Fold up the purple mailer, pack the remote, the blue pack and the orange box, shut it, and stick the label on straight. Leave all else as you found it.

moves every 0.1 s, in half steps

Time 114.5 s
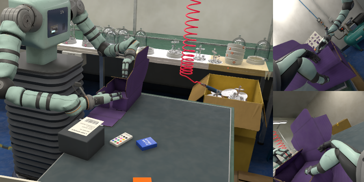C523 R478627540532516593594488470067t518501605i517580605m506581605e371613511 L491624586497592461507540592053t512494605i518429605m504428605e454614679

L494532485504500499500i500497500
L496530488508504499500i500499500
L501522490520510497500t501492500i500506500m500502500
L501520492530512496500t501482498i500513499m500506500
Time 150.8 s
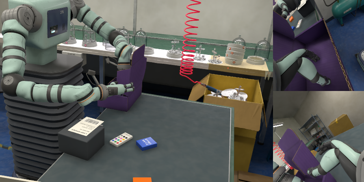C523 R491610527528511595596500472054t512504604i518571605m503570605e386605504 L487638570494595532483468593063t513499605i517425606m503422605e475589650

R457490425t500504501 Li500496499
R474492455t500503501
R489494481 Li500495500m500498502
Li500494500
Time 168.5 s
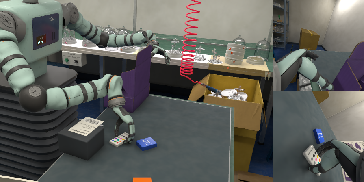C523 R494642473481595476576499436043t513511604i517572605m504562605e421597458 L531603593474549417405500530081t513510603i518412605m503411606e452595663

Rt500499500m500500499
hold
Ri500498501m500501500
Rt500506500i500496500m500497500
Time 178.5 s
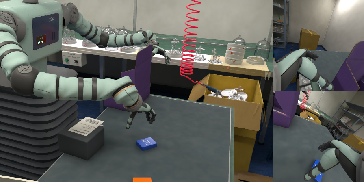C523 R511626472489597521586499552080t512493604i518585606m504586605e424576445 L531603593474550417405500530081t513510603i518412605m503411606e452595663

R530504457503510506500
R510500484
hold
R498496500
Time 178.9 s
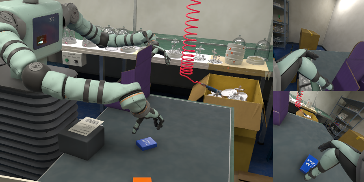C523 R515627466487597523588500548080t512493604i518585606m504586605e429575449 L531603593474549417405500530081t513510603i518412605m503411606e452595663

R498498500
hold
R498504500
R504534499
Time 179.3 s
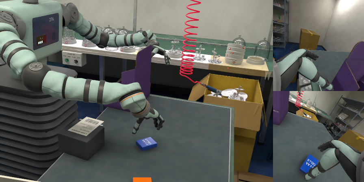C523 R515627466488597523588500548080t512493604i518585606m504586605e429576449 L531603593474550417405500530081t513510603i518412605m503411606e452595663

R508562499500502500500
R504556499
R498534500
R496522501
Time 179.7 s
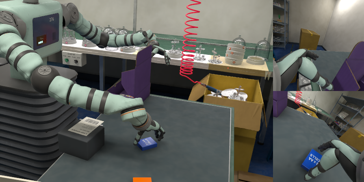C523 R517639466487597523588500547080t512493604i518585606m504586605e433580456 L531603593474549417405500530081t513510603i518412605m503411606e452595663

R496518501
R496510499
hold
R498500500m499500500
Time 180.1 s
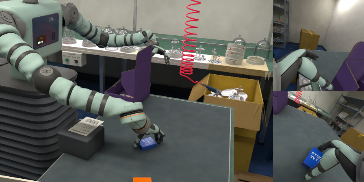C523 R517642466488597523588500547080t512493604i518585606m504586605e434581458 L531603593474549417405500530081t513510603i518412605m503411606e452595663

Rt500504501i500499500m499496501
R496500501t500506501i500497500m499494501
Rt500505500
Rt500503500i500501499m499495500
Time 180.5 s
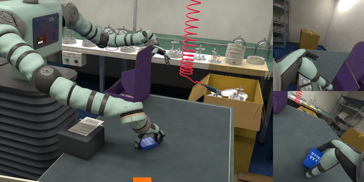C523 R517642467488597523588499547071t513498605i518579607m504584605e434581458 L531603593474549417405500530081t513510603i518412605m503411606e452595663

Rt500502499i500503498m499495500
Rt500503499i500503498
Rt500504500i500508498m499494501
Rt500506500
Rt500506500m500494500
Rt500505500
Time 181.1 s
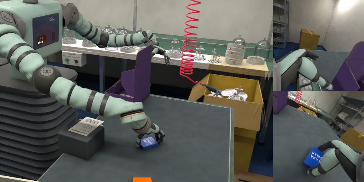C523 R517642467489597523588499547068t513504604i518586605m504583605e434581458 L531603593474549417405500530081t513510603i518412605m503411606e452595663

Rt500505500
Rt500505500m499494501
Rt500505500
Rt500505500
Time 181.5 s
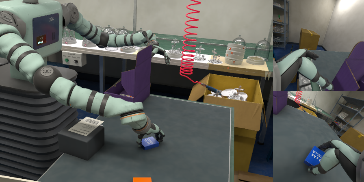C523 R517642467488597523588499547063t513509604i518587605m504582605e434581458 L531603593474549417405500530081t513510603i518412605m503411606e452595663

Rt500502500i500499500m500498500
Rt500507499i500495501m500496500
Rt500512499i500492502m500494500
Rt501513499i500493502m499493501
Rt501513499i500493502m499490501
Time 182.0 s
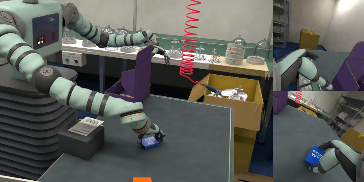C523 R517642466488597523588499547059t513512604i518583606m504582605e434581458 L531603593474549417405500530081t513510603i518412605m503411606e452595663

Rm499490500
Ri499492501
hold
hold
hold
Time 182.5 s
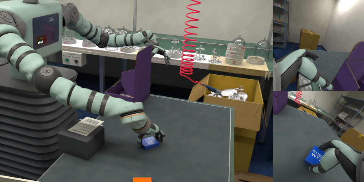C523 R517642467488597523588499547058t513511605i517582606m504582605e434581458 L531603593474549417405500530081t513510603i518412605m503411606e452595663

R494498499
R496488499
R496472499
R496444501
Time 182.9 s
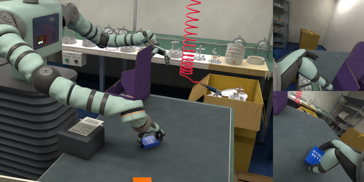C523 R517639466488597523588500547058t513511605i517582606m503581605e433580456 L531603593474549417405500530081t513510603i518412605m503411606e452595663

R494424501t499514498i501495501m501492500
R494442501
R496472501
R498488498
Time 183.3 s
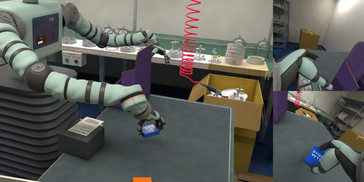C523 R516628466488597522588500547058t512511605i518582606m504581605e431576451 L531603593474550417405500530081t513510603i518412605m503411606e452595663

hold
R498498500
hold
R493494505500502500500
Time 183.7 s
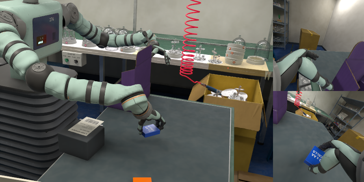C523 R517628466488597523588500547058t512511605i518582606m504581605e431576451 L531603593474550417405500530081t513510603i518412605m503411606e452595663

R472490534500508500500
R451486569500514500500e444498449
R439486583502516500500e447490453
R437486585502518500500
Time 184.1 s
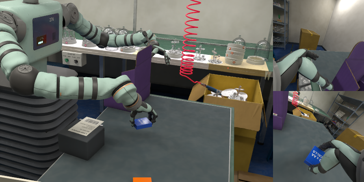C523 R508626479490597523592500539058t512511605i518582606m504581605e421575442 L531603593474549417405500530081t513510603i518412605m503411606e452595663

R439484587502518500500
R439486587502516500500
R441486585502516500500
R441486585502518502500
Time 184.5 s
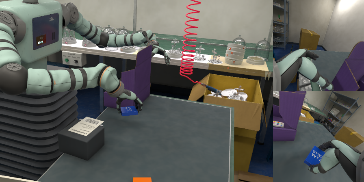C523 R495624498494597524597499526058t512511605i518582606m504581605e415574438 L531603593474549417405500530081t513510603i518412605m503411606e452595663

R439486585502518502500t501514498i499495501
R441484585502516502500
R441484585500518502500
R441486585500518500500
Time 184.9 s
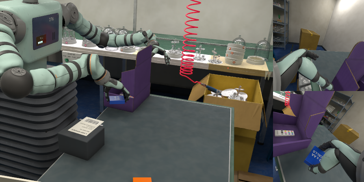C523 R482621517497597525599500512058t512511605i517582606m504581605e417578441 L531603593474550417405500530081t513510603i518412605m503411606e452595663

R443486585502518500500
R446486588502518502500
R462486592500518502500
R483488595500516500500
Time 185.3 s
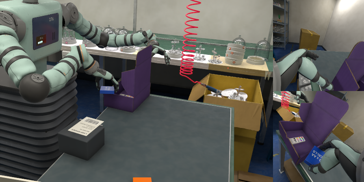C523 R472618536500597526600500498058t513511605i517582606m504581605e427586454 L531603593474550417405500530081t513510603i518412605m503411606e452595663

R515492591500516500500
R542496583500518500500
R563498574500518500500
R574498565500518500500
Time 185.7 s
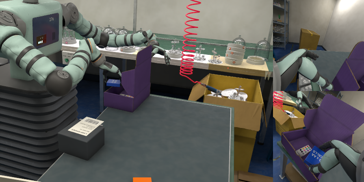C523 R480618556504597525599500485058t513511605i517582606m504581605e439589476 L531603593474549417405500530081t513510603i518412605m503411606e452595663

R575502560502518500500
R575506560502518498500
R573520559500518498500
R562540556502518498500e516484585
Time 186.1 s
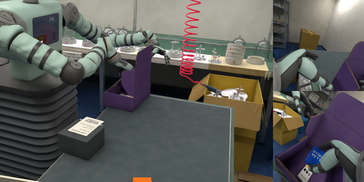C523 R497621570506597524596501472058t513511605i517582606m504581605e445587496 L531603593474550417405500530081t513510603i518412605m503411606e452595663

R541564547502518498500e514476571
R523578533502516498500e510474559
R512562512502510498500e507478537
R504540497e506484517
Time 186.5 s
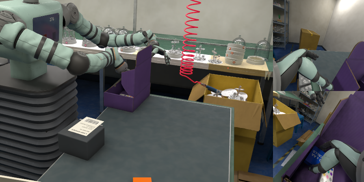C523 R503636579510597524592500461058t513511605i517582606m504581605e447582509 L531603593474549417405500530081t513510603i518412605m503411606e452595663

R499526494e505490507
R499518496t500510499i500496501m500494500e503494508
R499508496t500503500i500499500m500498500
R498500498t500499500i500501500m500501500
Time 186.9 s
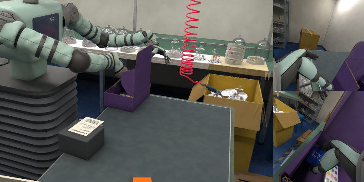C523 R503641578510597524592500461058t512510605i517582606m504581605e448581510 L531603593474550417405500530081t513510603i518412605m503411606e452595663

R498500498t500499500
Rt500499500i500502500m500502500
Rt500498500i500502500m500503501
Rt500496500i500502499m500505500
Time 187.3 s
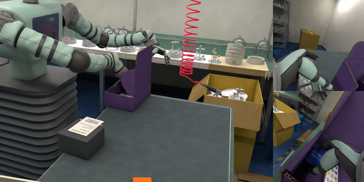C523 R503641578511597524592500461063t512508605i517585606m504583605e448581510 L531603593474549417405500530081t513510603i518412605m503411606e452595663

Rt500497500m500505501
Rm500506500
Ri500503499
Ri500504499
Ri500505499
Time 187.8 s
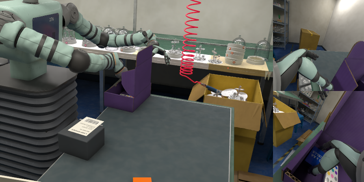C523 R503641578511597524592500461067t512506605i517584606m504587605e448581510 L531603593474549417405500530081t513510603i518412605m503411606e453595663

R497492496i500503499
R495454493i500499500m499502500e518460487
R494414485t500496500m499498500e531426474
R489402477t500492500i500499500m500495500e525430462
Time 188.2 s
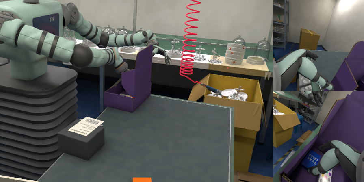C523 R503632577511597524592500461068t512505605i517583606m504589605e451572507 L531603593474549417405500530081t513510603i518412605m503411606e452595663

R484410472t500493500i500501499m500494500e517446459
R487440478i501502499m500494501
R494470489
Ri501500499m500498500
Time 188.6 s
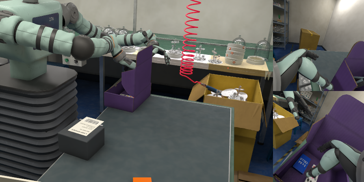C523 R501619572510596524592500461070t512498605i518580607m504582606e454565500 L531603593474550417405500530081t513510603i518412605m503411606e452595663

Ri500501499
Ri500501499
R496496499i500503498
R489494495t500499500i500507498m500501500
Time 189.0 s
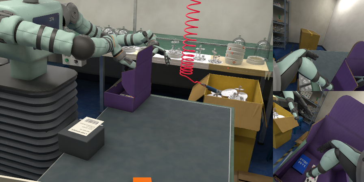C523 R501619573510597524592500461068t512498605i518577607m504581605e454564500 L531603593474549417405500530081t513510603i518412605m503411606e452595663

R453488484496496501500i500505498
R415482471492494501500i500505498
R400478463490494501500
R400478461490494503500i500504498
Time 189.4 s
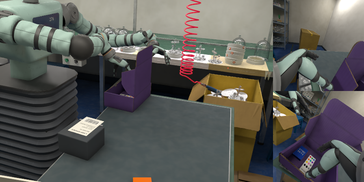C523 R486616567509598520593498464071t512497605i517579607m504582605e454562493 L531603593474549417405500530081t513510603i518412605m503411606e452595663

R408480450490492503500i500504498
R422486432488492504500t501503500i500506498m500499500
R452494414488494504500t501508501i500503499m500498500
R482498400488494504500t500499500i500503498m500501500
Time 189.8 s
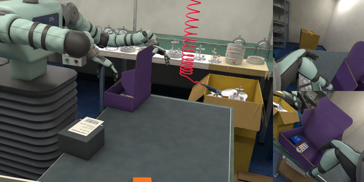C523 R471613553507599513595497470068t513500605i517580607m504581605e452557481 L531603593474549417405500530081t513510603i518412605m503411606e452595663

R506504394488492504500m500501500
R520506394490492503500
R526508395490494501500i501503498
R528508397490494501500i501503498
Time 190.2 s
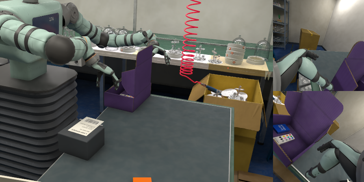C523 R475615529505600506597497475071t512497605i517579607m504582605e443557459 L531603593474549417405500530081t513510603i518412605m503411606e452595663

R528508399490494501500i500503498
R526508399490494501500t500504501i500505499m500499500e445486435
R526508397490492501500t501509501i500502499m500497500e446480445
R528506397490492501500t501514501i500498500m500495500
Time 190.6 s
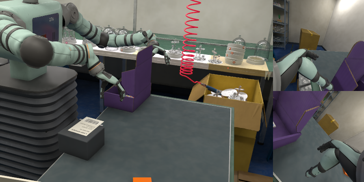C523 R482617507503600499598497481068t513500606i517581607m504581605e430554444 L531603593474549417405500530081t513510603i518412605m503411606e452595663

R528506397490494501500i500496501
R526508399490494501500t500492499i500502499m500503500
R526508399490492501500i500503498
R528506399490492499500i500502498
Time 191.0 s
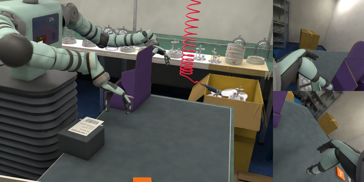C523 R488620484502600492599497487066t513501606i517579607m504580605e419551436 L531603593474549417405500530081t513510603i518412605m503411606e452595663

R528506399490494499500i500502499
R526508399490494501500i500502498e476488487
R526508399490492501500i500502498e485488492
R526508399490492501500i500503498
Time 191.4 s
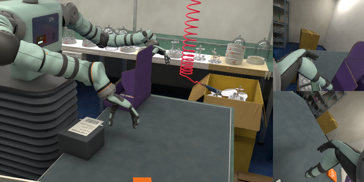C523 R495622461501599485600498493070t513497605i517579606m504582605e413549432 L531603593474550417405500530081t513510603i518412605m503411606e452595663

R526508399490494501500
R528506397490494501500
R528506399490492499500
R527508401490492499500
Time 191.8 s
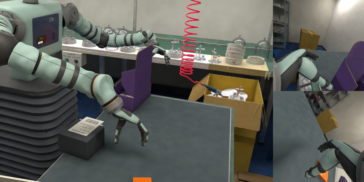C523 R502624438501598479600498498072t513497605i517582605m504582605e413549432 L531603593474550417405500530081t513510603i518412605m503411606e452595663

R526508399490494501500
R527508401490494501500
R527508405490492501500
R524506414490494501500
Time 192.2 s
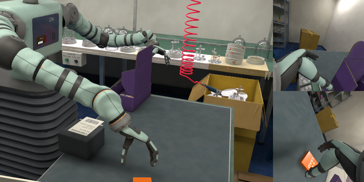C523 R509627415501596472600500504072t513497605i517582605m504582605e419554435 L531603593474550417405500530081t513510603i518412605m503411606e452595663

R515502445494496499500
R503502479
R497500496498500500500
hold
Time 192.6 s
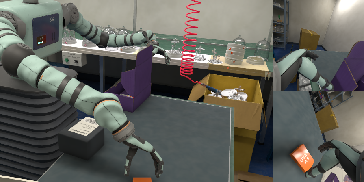C523 R511628407502595470600500505072t513497605i517582605m504582605e422559438 L531603593474550417405500530081t513510603i518412605m503411606e452595663

hold
hold
hold
hold
R496496503
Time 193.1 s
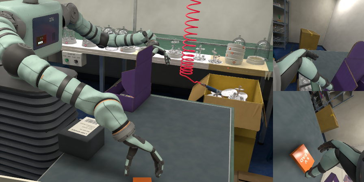C523 R511628408502595469600500505072t513497605i517582605m504582605e422559438 L531603593474550417405500530081t513510603i518412605m503411606e452595663

hold
R498496502
hold
hold
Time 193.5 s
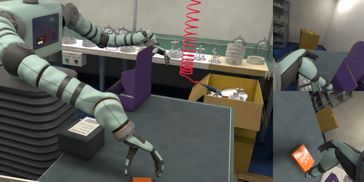C523 R511627408502595469600500505072t513497605i517582605m504582605e422559438 L531603593474550417405500530081t513510603i518412605m503411606e452595663

R503532494
R507564489
R503556494
R500534498
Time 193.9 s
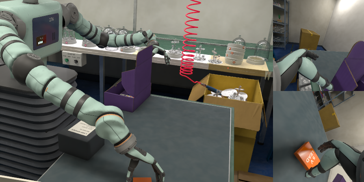C523 R513637406501595470600500505072t513497605i517582605m504582605e426568443 L531603593474550417405499530081t513510603i518412605m503411606e452595663

R498522500
R496518503
R494510503
hold
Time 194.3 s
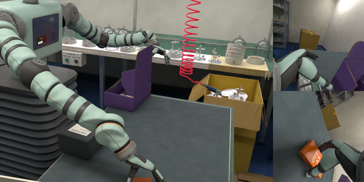C523 R513642406502595469600500505072t513497605i517582605m504582605e428572447 L531603593474550417405500530081t513510603i518412605m503411606e452595663

R496498501
Rt500501499i501497500m500497500
Rt500503499i500494500m500495500
Rt500504500m500495500
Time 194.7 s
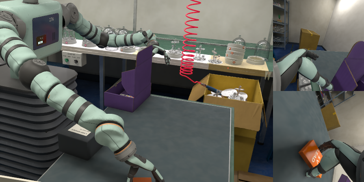C523 R513642406502595469600500505069t513499604i517581605m504579605e428572447 L531603593474550417405500530081t513510603i518412605m503411606e452595663

Rt500506500i500493500m500495500
Rt500506500i500493500m500495500
Ri501493501m500495500
Rt499505500i501492501m500495500
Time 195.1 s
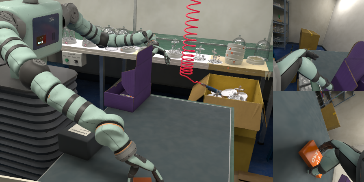C523 R513642406502595469600500505058t513505604i517577605m504573605e428572447 L531603593474549417405500530081t513510603i518412605m503411606e452595663

Rt499505500m500495500
Rt500501500i500494500m499500500
hold
Ri500495500
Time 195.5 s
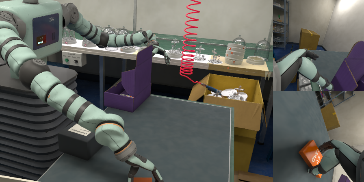C523 R513642406502595469600499505055t513506604i517574605m503572605e428572447 L531603593474549417405500530081t513510603i518412605m503411606e452595663

Ri501494500m501500500
hold
hold
Ri500494500
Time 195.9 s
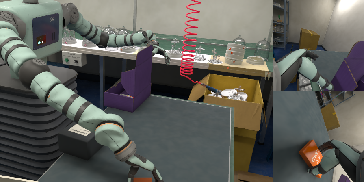C523 R513642406502595469600499505054t513506604i518573605m504572605e428572447 L531603593474549417405500530081t513510603i518412605m503411606e452595663

hold
Ri500494500
hold
hold
Ri500494500
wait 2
Rt500505500i500497500m500499500
Rt500510500i500494500m500497500
Rt500515499i500490500m500495499
Ri500489500
Rt500513499i500488500m500494499
